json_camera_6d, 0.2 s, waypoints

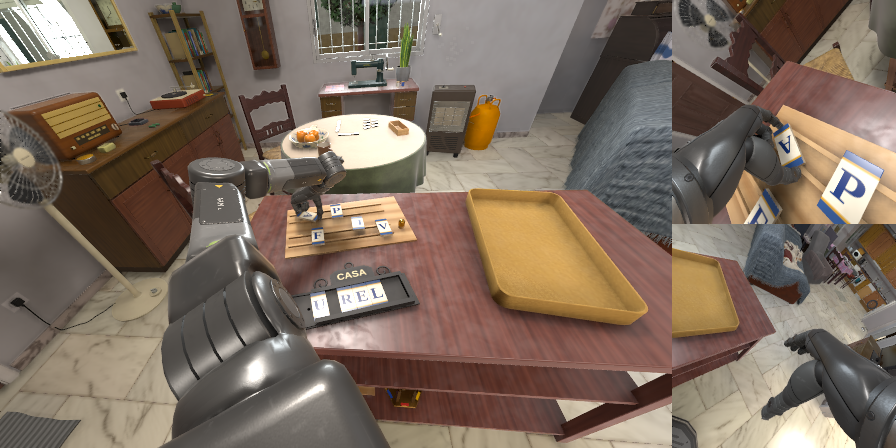R 435 76 97, 7 77 64, 88 -35 32, 96, tips 15 -12 123, 21 106 124, 4 106 125, -13 107 122, -28 104 102. L -92 -34 850, 7 76 65, 92 21 -34, 46, tips 15 -8 125, 15 -93 125, 7 -44 66, -10 -40 59, -21 -40 53. Base. Head 62 38. Camera 1340, -8 -76 -64
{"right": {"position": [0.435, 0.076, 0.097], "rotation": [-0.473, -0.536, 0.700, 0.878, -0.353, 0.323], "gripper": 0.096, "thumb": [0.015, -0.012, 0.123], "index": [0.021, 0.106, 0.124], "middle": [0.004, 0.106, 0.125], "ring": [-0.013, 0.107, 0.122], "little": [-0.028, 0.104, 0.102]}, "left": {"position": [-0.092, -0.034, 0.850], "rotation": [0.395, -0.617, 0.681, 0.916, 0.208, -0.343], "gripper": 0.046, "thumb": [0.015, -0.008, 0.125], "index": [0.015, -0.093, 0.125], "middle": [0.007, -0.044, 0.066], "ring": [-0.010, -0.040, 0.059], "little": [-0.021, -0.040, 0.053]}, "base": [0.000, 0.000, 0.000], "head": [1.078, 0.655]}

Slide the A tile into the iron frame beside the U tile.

{"right": {"position": [0.435, 0.075, 0.097], "rotation": [-0.473, -0.536, 0.699, 0.878, -0.352, 0.324], "gripper": 0.096, "thumb": [0.015, -0.012, 0.123], "index": [0.021, 0.106, 0.124], "middle": [0.004, 0.106, 0.125], "ring": [-0.013, 0.107, 0.122], "little": [-0.028, 0.104, 0.102]}, "left": {"position": [-0.092, -0.038, 0.846], "rotation": [0.396, -0.615, 0.682, 0.915, 0.200, -0.351], "gripper": 0.031, "thumb": [0.015, -0.018, 0.124], "index": [0.016, -0.078, 0.126], "middle": [0.007, -0.044, 0.064], "ring": [-0.010, -0.041, 0.057], "little": [-0.021, -0.041, 0.052]}, "base": [0.000, 0.000, 0.000], "head": [1.075, 0.655]}
